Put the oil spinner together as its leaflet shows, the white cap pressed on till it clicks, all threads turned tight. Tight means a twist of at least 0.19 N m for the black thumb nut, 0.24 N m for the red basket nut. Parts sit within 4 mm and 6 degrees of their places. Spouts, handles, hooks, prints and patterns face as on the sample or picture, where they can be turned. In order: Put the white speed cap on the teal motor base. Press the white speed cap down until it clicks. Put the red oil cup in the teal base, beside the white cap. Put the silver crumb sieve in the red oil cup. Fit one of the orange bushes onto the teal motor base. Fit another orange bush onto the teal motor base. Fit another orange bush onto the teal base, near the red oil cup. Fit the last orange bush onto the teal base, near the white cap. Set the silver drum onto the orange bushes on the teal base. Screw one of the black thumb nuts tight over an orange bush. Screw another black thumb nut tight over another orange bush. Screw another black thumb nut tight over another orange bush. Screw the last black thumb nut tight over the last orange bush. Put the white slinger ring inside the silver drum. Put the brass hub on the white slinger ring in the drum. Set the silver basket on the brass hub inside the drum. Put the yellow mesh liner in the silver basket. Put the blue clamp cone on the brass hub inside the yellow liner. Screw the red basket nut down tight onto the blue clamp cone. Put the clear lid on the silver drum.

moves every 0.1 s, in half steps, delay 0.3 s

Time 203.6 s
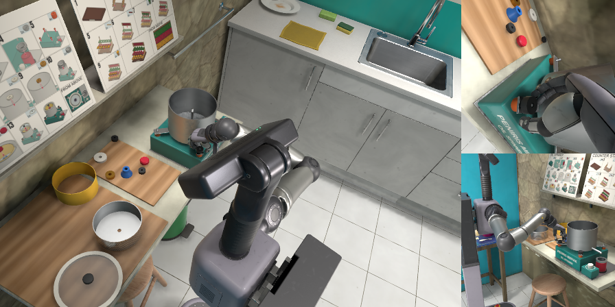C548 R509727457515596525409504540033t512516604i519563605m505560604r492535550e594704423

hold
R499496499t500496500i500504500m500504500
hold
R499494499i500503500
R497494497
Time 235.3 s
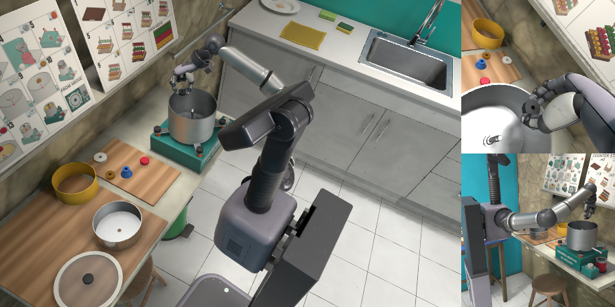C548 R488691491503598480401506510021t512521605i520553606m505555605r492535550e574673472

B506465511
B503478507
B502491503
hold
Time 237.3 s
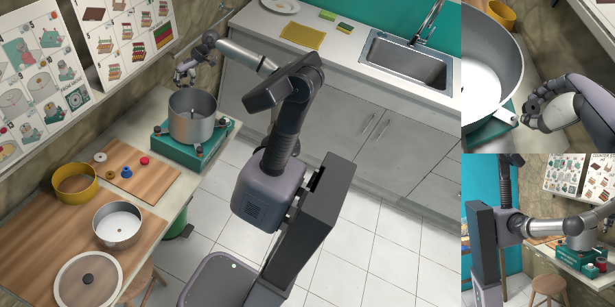C548 R489709516509598481402506481021t512521605i520553606m505555605r492535550e574677502

Ri499494498
R500500497
hold
hold
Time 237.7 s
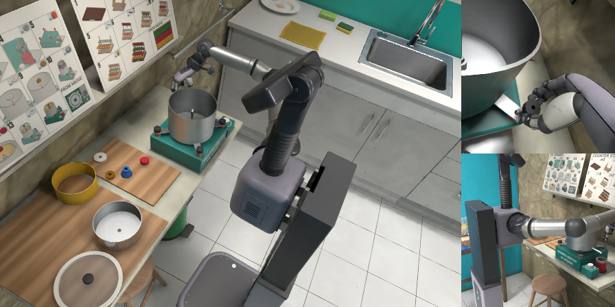C548 R488719518511598483405505469020t512521604i520553606m505555605r491536549e570679502

Rt502506499i499496499m500498499
R500498497
R503502490r500499501
R505506484
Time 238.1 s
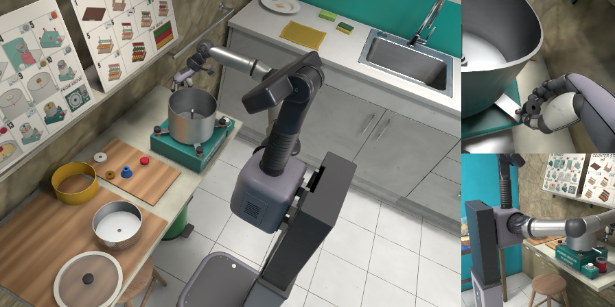C548 R488719518511598483405505469020t511521604i520553606m505555605r491536549e570679502

hold
R504506489
R501514494
R499526496
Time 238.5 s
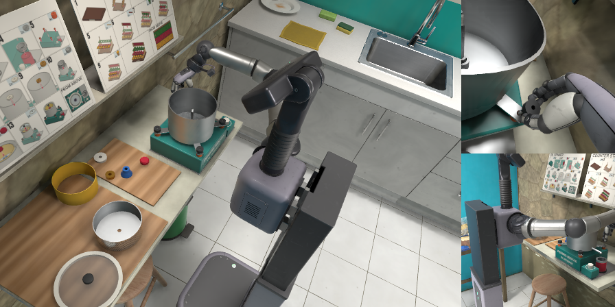C548 R488720516511598483405505469020t512521605i520553606m505555605r492535549e571679502

R500532497
R500532497
hold
hold
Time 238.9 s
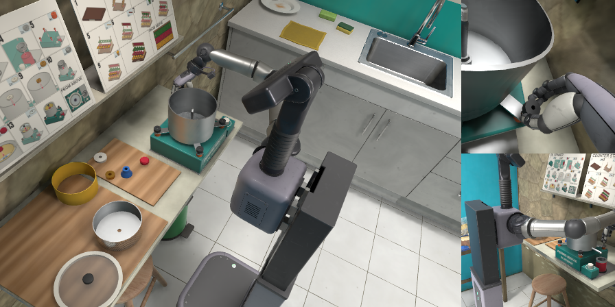C548 R488723516511598483405505469020t512521605i520553606m505555605r492535550e572680502

hold
hold
Rt501504499i500497499
Rt500501500i500499500m500499500
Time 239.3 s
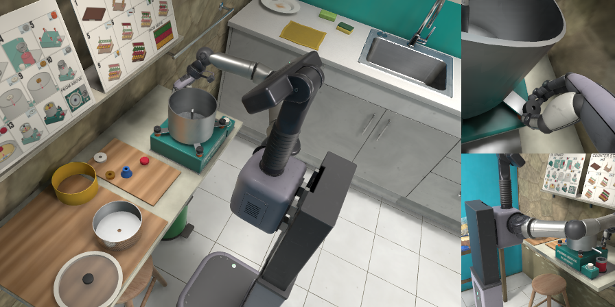C548 R488726516511598483405505469020t512521605i520553606m505555605r492535550e572681503

Rt500499500i500501500m500501500
Rt500498500i500502500m500502500
Rt500497500i500504500m500504500
R499500498
Rt500499500i500504500m500502500r500500501
Rt500501500r500499503
R504498495r500499504
R519498483r500499504
R533496477t500501500r500500503
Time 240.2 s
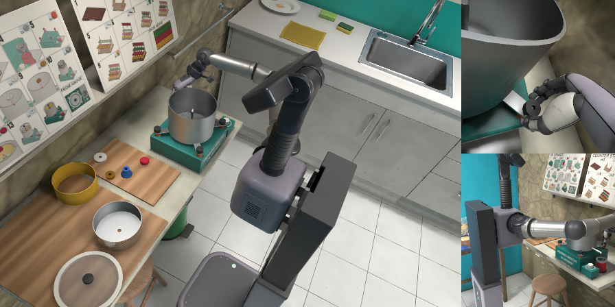C548 R488726516511598483405505469028t512518605i520557606m505559605r492535550e572681503

R521496511
R496498551e468504502
R466500554m500494499e436500502
R451500528i499499499m499491498e437500501
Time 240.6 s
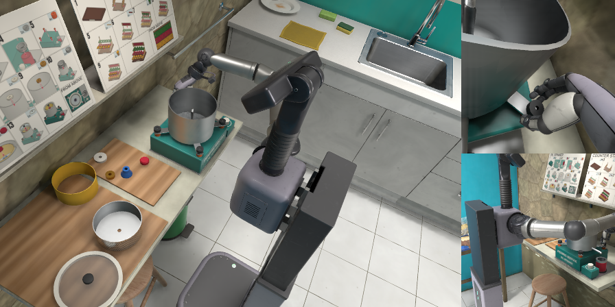C548 R490726514511598483405505469028t512519605i520559606m505561606r492534554e575681502

R470500470i498494499m500496499
R500498424m500500499
R535496430i500499500m500501500
R551496465t504503500i500501500
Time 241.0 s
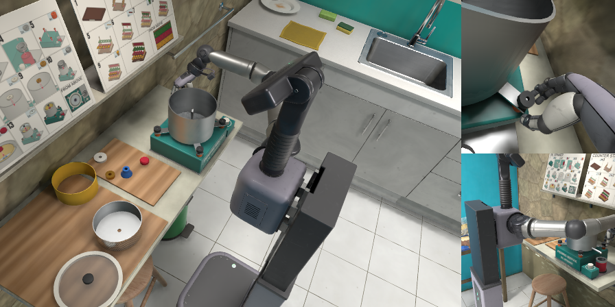C548 R488726520511598483405505468028t512520605i520561606m505559605r492534555e569682503

R531496527500500500500t505505500
R498500570t502502500
R465500565
R450502531t499500500m499493499
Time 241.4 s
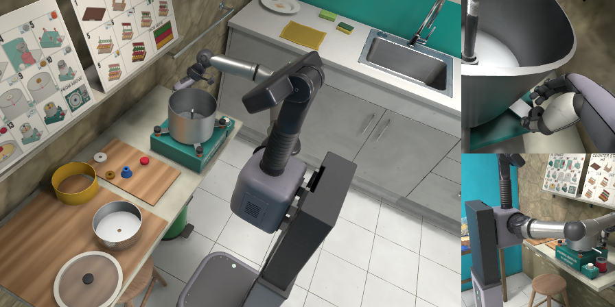C548 R490726512511598483405505469027t511518605i520558605m505558605r492534555e575682503

R471502472i499495499
R501498426m500499500
R535496430i500499500
R550496464t504502500m500501500
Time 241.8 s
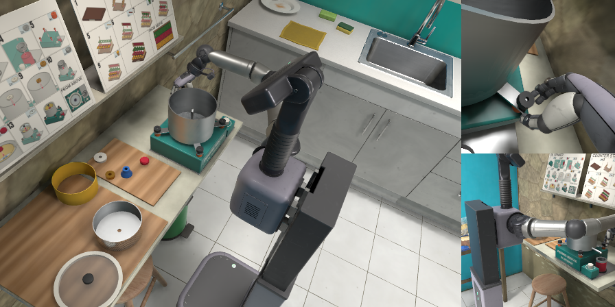C548 R487726520511598482405505468027t513520605i520561606m505559605r492534555e569681502

R530496525t505505499
R500500571t502502500
R465500565e437502501
R450502531m499493498
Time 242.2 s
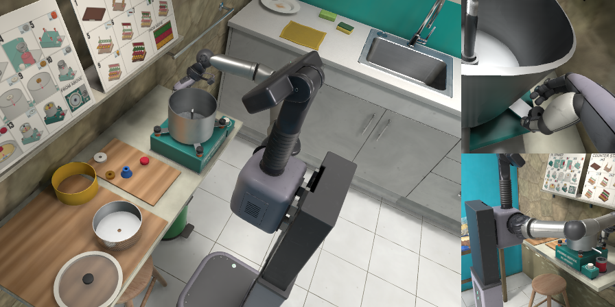C548 R490726512511598483405505469027t511518605i520558605m505558605r492534555e575681502

R471502472
R501498426m500499500
R536496429
R550496464
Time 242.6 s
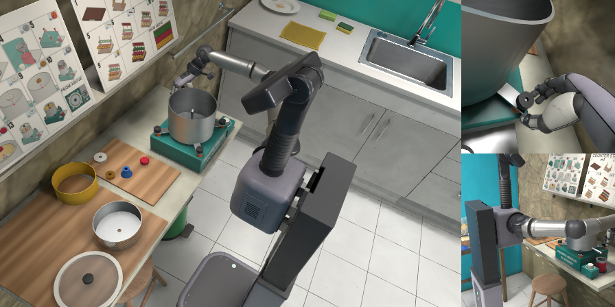C548 R487726520511598483405505468027t513520605i520560606m505559605r492534555e569681503

R531498524t504505499
R498500570t501501499
R465500565
R452502532
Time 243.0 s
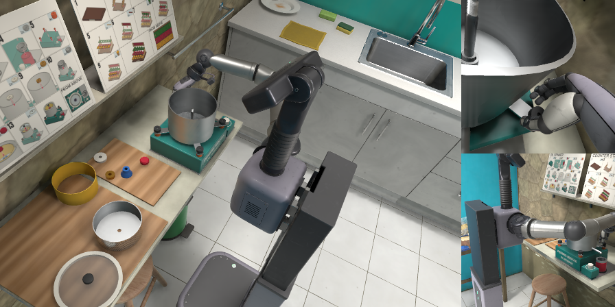C548 R490726512511598483405506469027t512519605i520559605m505559605r492534555e575682502

R471502472
R498498428
R517496447
R520496487
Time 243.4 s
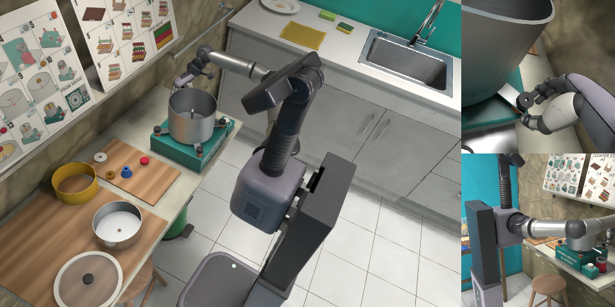C548 R487726520511598482405505468027t513520604i520560606m505559606r492534555e569681502

R513496513t504506500
R506500518
Rt500501500
hold
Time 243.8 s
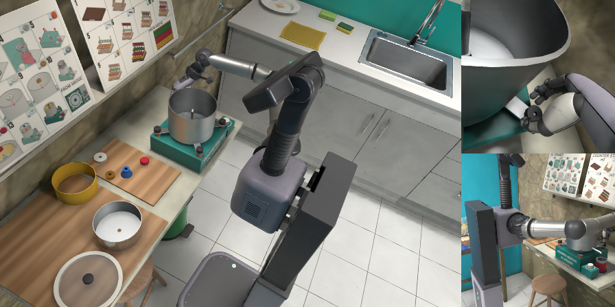C548 R488726514511598483405505469029t512517604i520559605m505559605r492534555e572681502

hold
hold
R517498482
R529500475
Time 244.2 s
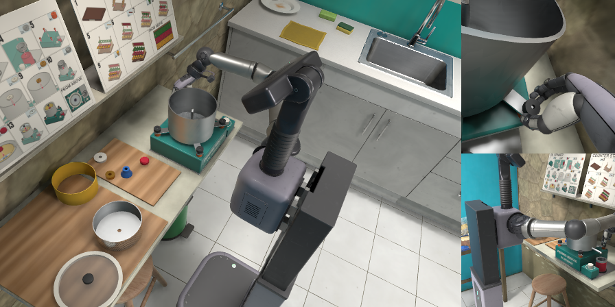C548 R489726516511598483405505469026t513520604i520559605m505559605r492534555e572681502

R519500508
R497500548
R468500553m500495499
R452500527m499492498
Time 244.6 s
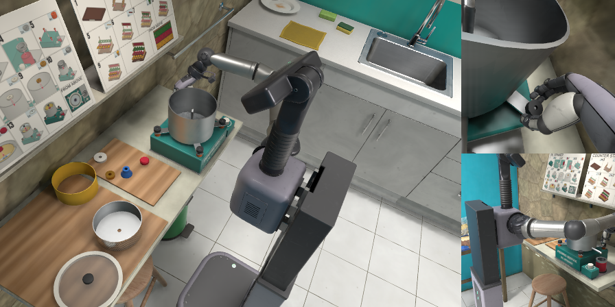C548 R490726515511598483405505469027t513520604i520559605m505561606r492534555e575681502

R470500470e487502500
R498498426m500499499
R535496430m500501500
R550496466
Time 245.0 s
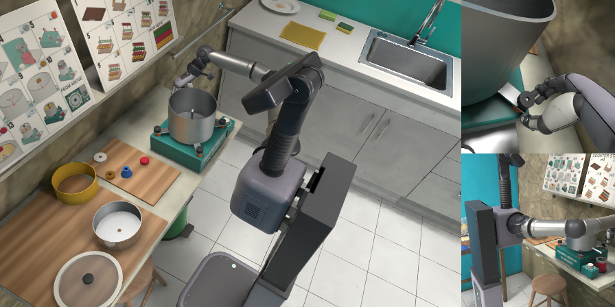C548 R489726520511598483405505468029t513520604i521562606m505560606r492534555e569680502

R531496527t504505500
R500500571t501502500
R465500565m500499500
R450502531m499493499
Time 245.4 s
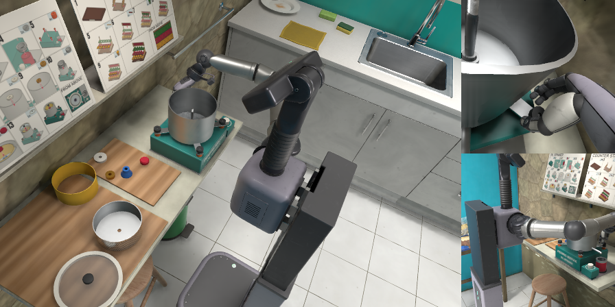C548 R490726512511598483405506469027t512518604i520559605m505558605r492534555e575681502

R471500472
R500498424m500499500
R535496430
R550496464
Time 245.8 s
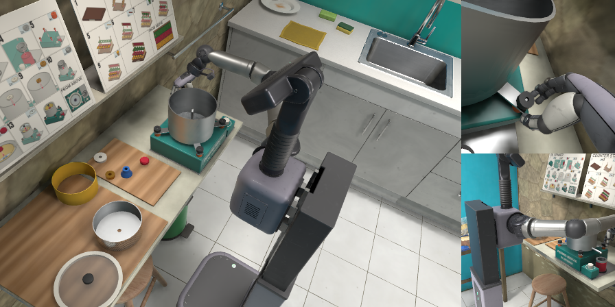C548 R488726520511598483405505468028t513520604i520562606m505560605r492534555e569681502

R530498525t504505500
R498500570t501501500
R465502565
R452502532
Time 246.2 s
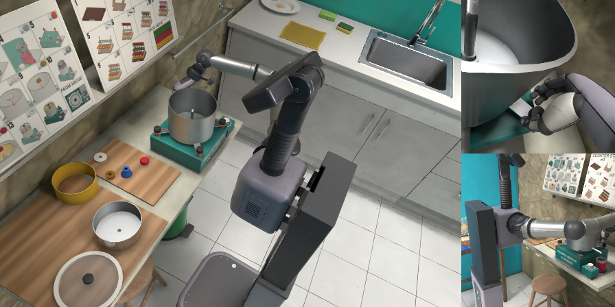C548 R490726512511598483405505469027t512519604i520559605m505558605r492534555e575681502

R471500472e487502500
R501496426
R535496430
R551496465
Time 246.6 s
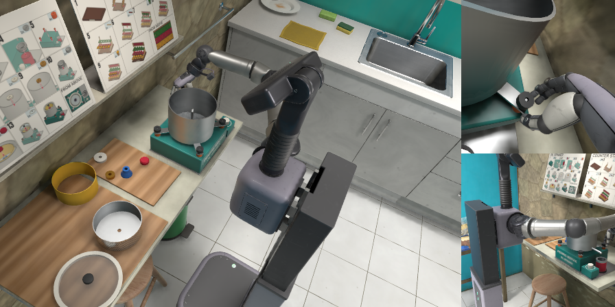C548 R488726520511598483405505468028t513520604i520561606m506560606r492534555e569680502

R530498525t504505500
R501500570t501502500
R465500565
R452502532
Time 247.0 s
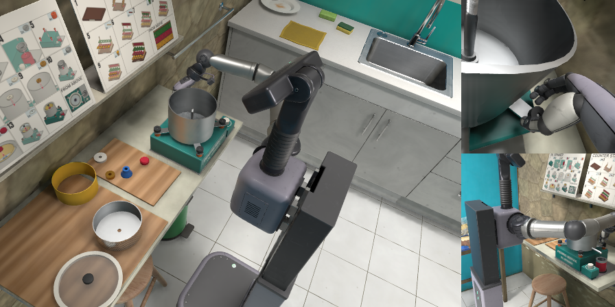C548 R490726512511598483405505469028t512518605i520559605m505559605r492534555e575681502

R471500472
R498498428
R518496445
R520496487
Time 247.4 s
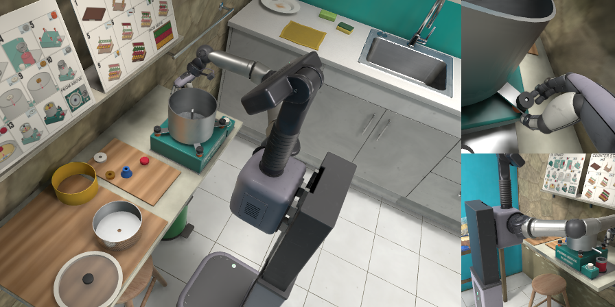C548 R487727520511598483405505468027t513520605i520560606m505559606r492534555e569681502

R511498514t505505500
hold
R502500509t500501500
hold
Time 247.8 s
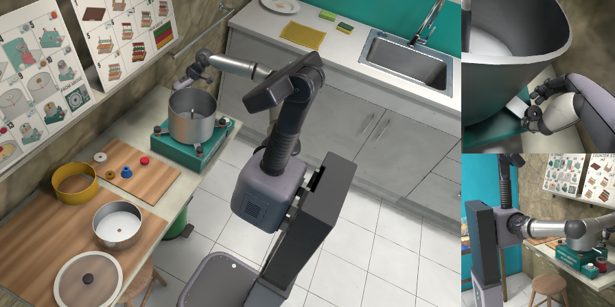C548 R488726514511598483405505469028t511518605i520559605m505559605r492534555e572680502

hold
hold
R517500482
R530500474
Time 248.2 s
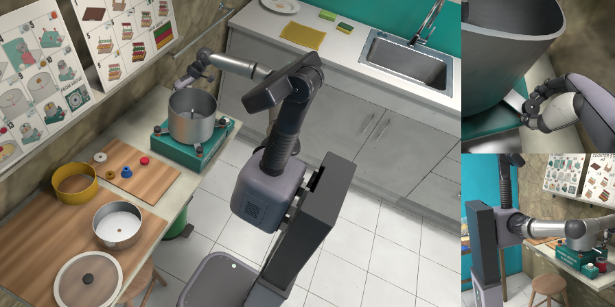C548 R488727516511598483405505469026t513520605i520559605m505559605r492534555e572680502

R521500507
R497500548
R468500553
R451502528m499492498
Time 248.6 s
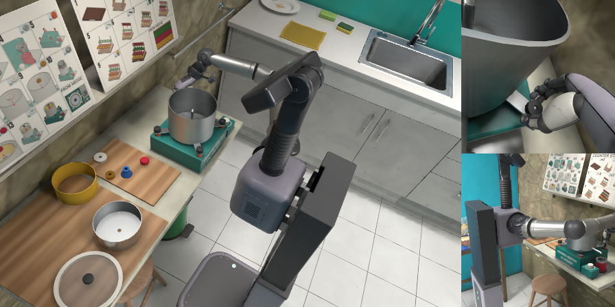C548 R489727515511598483405506469026t513520605i520559605m505559606r492534555e574681502

R469500473e483500501
R499498427m500499500e536506500
R535496430m500501500
R550496464
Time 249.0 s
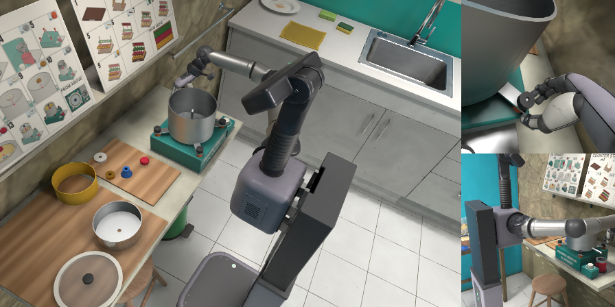C548 R488727520511598482405505468027t513520605i520560606m505559605r492534555e569680502

R530496525t505505499
R498500570t501501500
R465500565
R452502532m499494499
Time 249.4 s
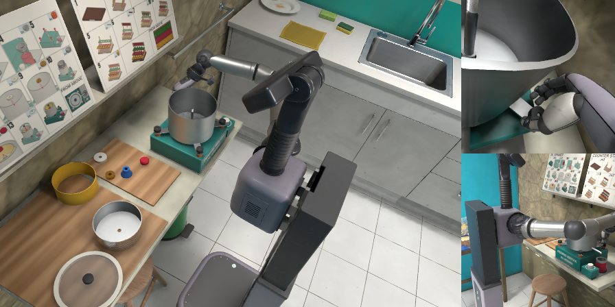C548 R489727512511598483405506469028t511518605i520559605m505558605r492534555e575681502

R471500472
R502498425
R535496430
R551496465
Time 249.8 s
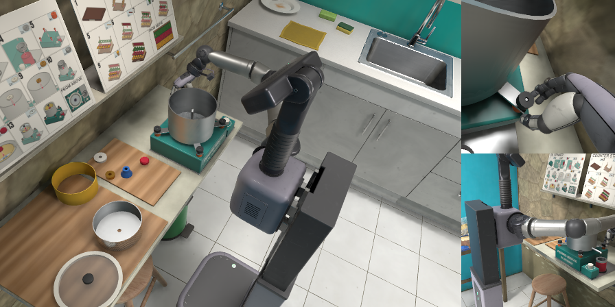C548 R487727520511598482405505468028t513520605i520560606m505559605r492534555e569680502

R531498527t505505499
R498500570t501502500
R465500565
R450502531
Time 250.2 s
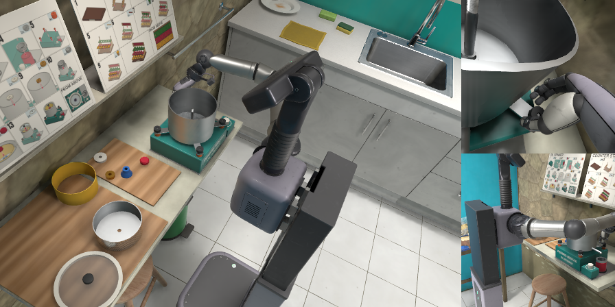C548 R490727512511598483405505469028t511518605i520559605m505558605r492534555e575680502

R469500473m500496499
R501498426m500499500e536504500
R535494430
R551496465t504503499m500501500
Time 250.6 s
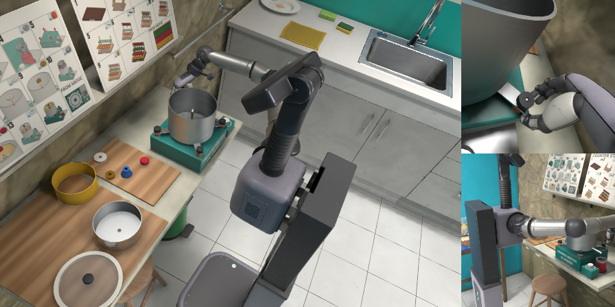C548 R487727520511598482405505468027t513520605i520560606m505559605r492534555e568680502

R531496524t505505499
R500500568t501501500
R465500565
R450502534m498493498
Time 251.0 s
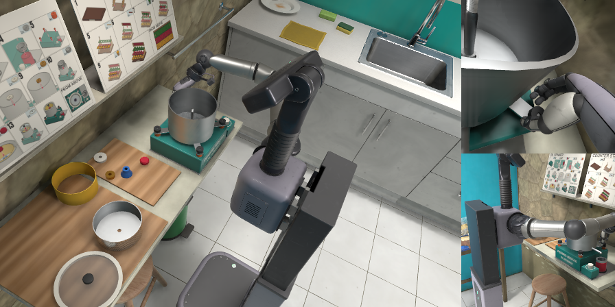C548 R490727512511598483405505469027t511519605i520559605m505558605r492534555e575680502

R470502475
R498498428m500499500
R517494447
R520494487
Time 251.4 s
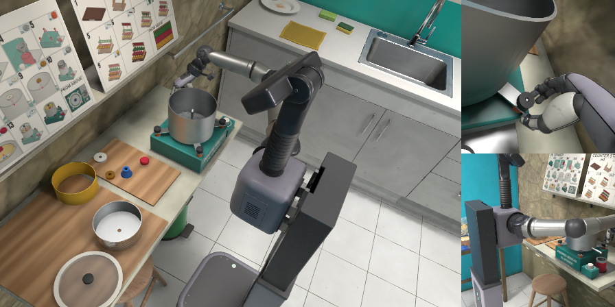C548 R487727520511598482405505468028t513520605i520560606m505560605r492534555e569680502

R511496514t505506499
Rt502503499
Rt501501500
hold
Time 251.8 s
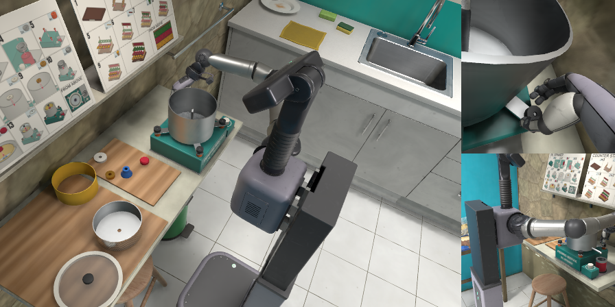C548 R488727514511598483405505469028t511518605i520559605m505559605r492534555e572679502

Rt499499500
hold
hold
hold
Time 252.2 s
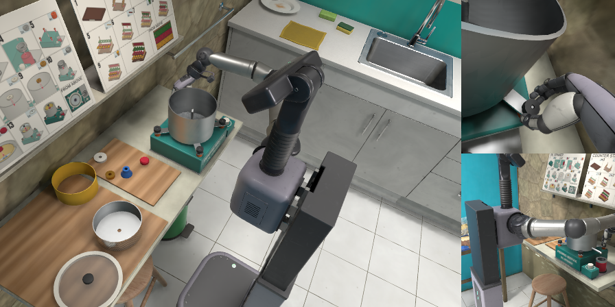C548 R489727516511598483405505469026t513520605i520559605m505559605r492534555e572680502

R499500498
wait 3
R500498497500488500500t500499500i500502500m500502500
R500498497500476503500
R500498497500462503500
R499500498500456503500t500499500
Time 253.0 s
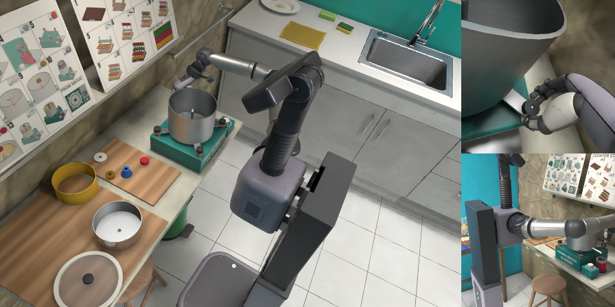C548 R488727516511598483405505469027t512519604i520559605m505559605r492534555e572680502

R498500497500454503500
R498498497498454501500
R500498497497452502500
R500498497497452502500e449512494
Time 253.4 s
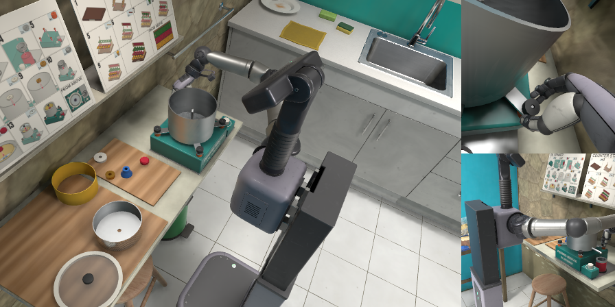C548 R489727516513598485412504454029t512519604i520560605m505561605r492534555e568680502

R500498497497452502500
R499500496498452501500
R499498496498452501500
R499500496498454501500
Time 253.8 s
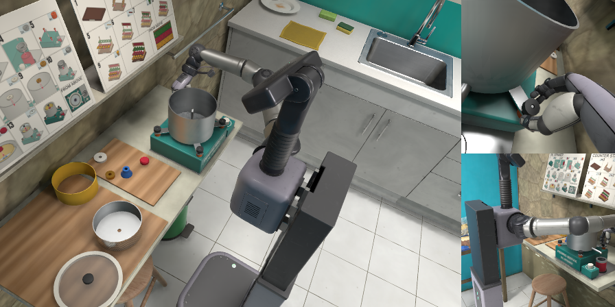C548 R488727516515598487424503435030t512518604i520560605m505561605r492534555e560680502

R499498496498456501500
R502498496498460501500
R502498496498470501500
hold
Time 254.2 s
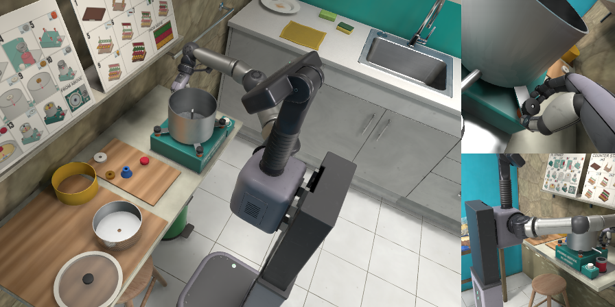C548 R488727516517598490446501416030t512518604i520560605m505561605r492534555e551682500

hold
R500498497
hold
hold
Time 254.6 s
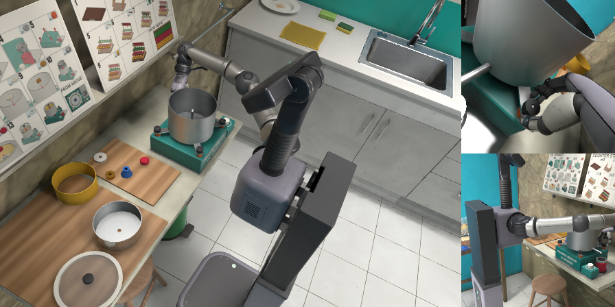C548 R488727516518598492462500407030t512518604i520560605m505561605r492534555e545682498

Rt500505500i500494500m500495500
hold
Rt500505500i500494500m500495500
Rt500499500i500494500m500495500
Rt501500500i500498500m500499500
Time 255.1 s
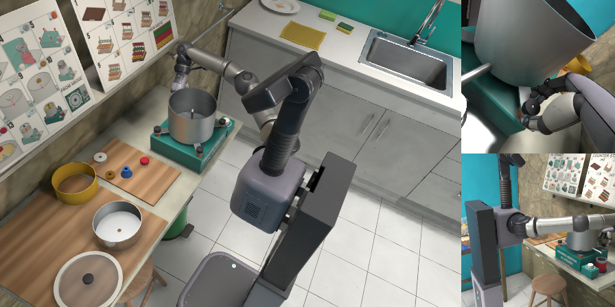C548 R488727516518598492463500407026t512520604i520558606m505558605r492534555e544682498

Rt501512497i499494498m500495498r500500499
Rt502525492i498489496m499491496r500500497
Rt503532487i498485494m499487494
R500498497500510500500t503530488m499487494
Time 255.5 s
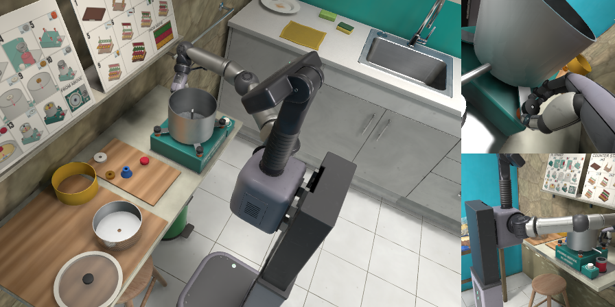C548 R488727516518598492463500407022t512520605i520554606m505555606r492534555e544682498

R500498497500524500500t504530487i498483493m500485493r500500498
R500498497500538500500i497484494r500500498
R500498500500548500500r500500498
R500498500500552500500t502523492i497488497m499489496r500500498
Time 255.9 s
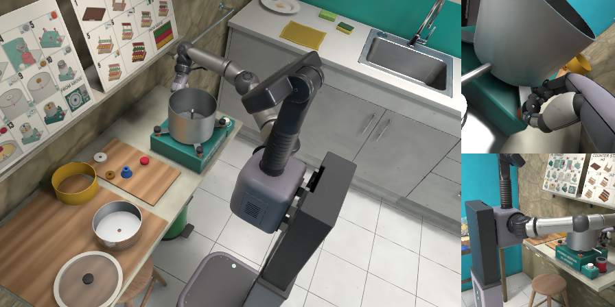C548 R488727516518598492461500408018t513524604i521554605m504554605r492534552e545682498

R500498500500554500500i498488496r500501498
R500498500500546500500t505525490i497487495m499486494r500501498
Rt507528488i497486494m499484493r500501498
R497498500t508529487i497486494m499483492
